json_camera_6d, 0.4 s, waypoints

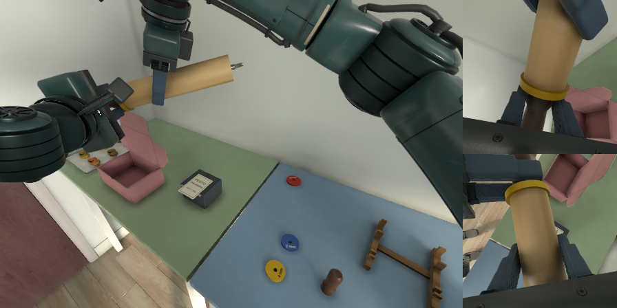R -141 -126 373, -33 62 71, -15 -78 60, 47. L -227 -109 376, -7 -48 88, 24 84 48, 31. Base. Head -6 34. Camera 585, 0 -82 -57
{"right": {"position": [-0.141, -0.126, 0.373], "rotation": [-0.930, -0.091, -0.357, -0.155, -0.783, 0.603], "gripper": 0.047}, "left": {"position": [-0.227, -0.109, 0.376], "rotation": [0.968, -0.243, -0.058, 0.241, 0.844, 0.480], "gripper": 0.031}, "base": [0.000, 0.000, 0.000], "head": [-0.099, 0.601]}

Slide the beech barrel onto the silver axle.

{"right": {"position": [-0.140, -0.125, 0.374], "rotation": [-0.921, -0.113, -0.373, -0.146, -0.787, 0.599], "gripper": 0.037}, "left": {"position": [-0.227, -0.110, 0.375], "rotation": [0.965, -0.252, -0.066, 0.252, 0.839, 0.482], "gripper": 0.000}, "base": [0.000, 0.000, 0.000], "head": [-0.099, 0.601]}
